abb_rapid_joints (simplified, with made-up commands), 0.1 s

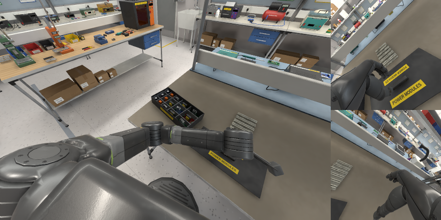R joints 136 84 -106 120 -105 96 -120, 380 -425 1173, 0 0 -100, 88 -48 0, 96, tips 15 -12 123, 21 106 124, 4 106 125, -13 107 122, -28 104 102. L joints 48 -5 -70 105 13 -101 58, 357 -157 938, 2 -1 -100, -93 37 -2, 32, tips 15 -24 124, 24 -70 125, 6 -71 125, -10 -40 66, -22 -39 60. Torso joints 335. Base. Head 23 49. Camera 69 26 1423, 59 26 -76, 40 -92 -1
T_ROB_R: MoveAbsJ [136.2,83.9,-106.4,120.4,-104.7,95.5,-120.5], v10, fine, tool0;
T_ROB_R: g_MoveTo 96.0;
T_ROB_R: Set_thumb [15.0,-12.0,123.1];
T_ROB_R: Set_index [21.1,105.7,124.2];
T_ROB_R: Set_middle [4.0,106.3,125.3];
T_ROB_R: Set_ring [-12.5,106.7,121.6];
T_ROB_R: Set_little [-28.1,104.4,102.2];
T_ROB_L: MoveAbsJ [48.1,-5.3,-70.4,105.2,13.2,-100.8,57.8], v10, fine, tool0;
T_ROB_L: g_MoveTo 31.7;
T_ROB_L: Set_thumb [15.1,-23.8,124.4];
T_ROB_L: Set_index [23.7,-70.3,125.4];
T_ROB_L: Set_middle [6.1,-70.5,125.3];
T_ROB_L: Set_ring [-10.0,-40.0,66.0];
T_ROB_L: Set_little [-21.6,-38.9,59.9];
Set_torso [334.6];
Set_base [0.0,0.0,0.0];
Set_head [23.5,49.0];

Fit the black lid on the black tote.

T_ROB_R: MoveAbsJ [136.3,83.8,-106.3,120.5,-104.6,95.6,-120.3], v10, fine, tool0;
T_ROB_L: MoveAbsJ [50.5,-6.6,-76.9,101.0,13.6,-99.2,67.1], v300, fine, tool0;
T_ROB_L: g_MoveTo 32.2;
T_ROB_L: Set_thumb [15.2,-23.5,124.2];
T_ROB_L: Set_index [23.5,-70.6,125.3];
T_ROB_L: Set_middle [6.0,-70.9,125.3];
T_ROB_L: Set_ring [-10.3,-40.0,66.7];
T_ROB_L: Set_little [-21.4,-38.9,60.1];
